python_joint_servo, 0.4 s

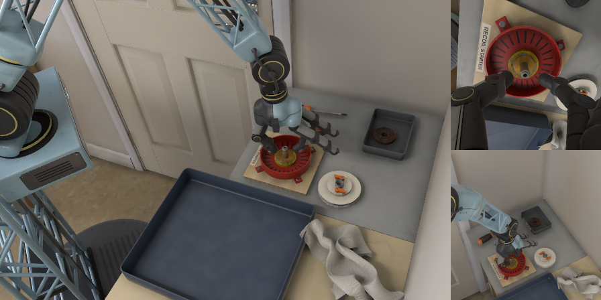R joints 20 36 -1 115 -2 24 14, 630 -227 73, 7 -5 -100, 83 -56 8, 38, tips 0 -32 176, 30 124 157, 0 30 178, -30 124 157. Torso joints 515. Base. Camera 276 -908 936, 19 65 -74, 90 -42 -14
arm.servo_j([0.354, 0.634, -0.018, 2.004, -0.028, 0.422, 0.251])
arm.gripper.move(0.038)
arm.move_thumb(0.000, -0.032, 0.176)
arm.move_index(0.030, 0.124, 0.157)
arm.move_middle(0.000, 0.030, 0.178)
arm.move_ring(-0.030, 0.124, 0.157)
torso.move(0.515)
base.move(0.000, 0.000, 0.000)

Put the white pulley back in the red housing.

arm.servo_j([0.425, 0.624, 0.006, 1.864, -0.024, 0.632, 0.169])
arm.gripper.move(0.046)
arm.move_thumb(0.000, -0.036, 0.176)
arm.move_index(0.030, 0.125, 0.157)
arm.move_middle(0.000, 0.034, 0.178)
arm.move_ring(-0.030, 0.125, 0.156)
